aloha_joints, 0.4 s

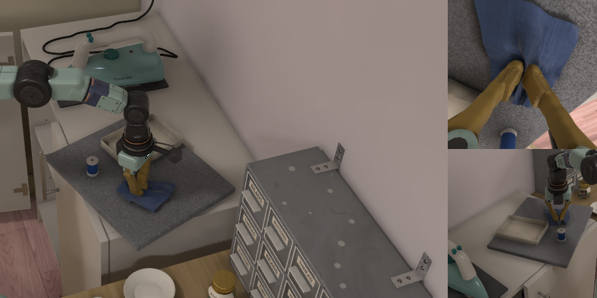R joints 26 77 36 -2 65 31, 442 -192 31, 3 -5 -100, -83 -56 0, 2. Torso joints 722. Camera -65 -1219 1233, 42 60 -68, 87 -49 11
[0.452, 1.339, 0.621, -0.031, 1.133, 0.542, 0.02, 0.722]

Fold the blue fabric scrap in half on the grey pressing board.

[0.453, 1.359, 0.581, -0.030, 1.153, 0.541, 0.01, 0.722]
